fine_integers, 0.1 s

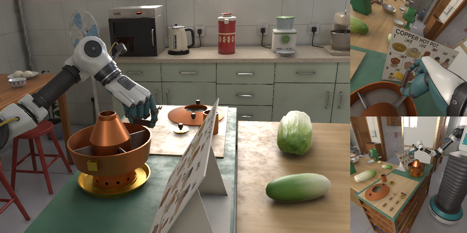R 515 -440 224, 20 6 -98, 30 -95 0, 34, tips 15 13 124, 15 78 125, 7 45 63, -10 43 56, -22 41 51. Base. Camera -23 -1134 567, 64 68 -36, 71 -70 -4
51519,-43977,22425,-30558,-4638,-3229,3351,1480,1281,12441,1506,7774,12507,667,4491,6273,-1003,4301,5585,-2172,4145,5127,0,0,0

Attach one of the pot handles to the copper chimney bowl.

51460,-43912,22487,-30588,-4639,-3222,1856,1634,3767,12027,1761,5409,12010,669,4493,6265,-1035,4248,5596,-2106,4083,5179,-2394,-733,-597
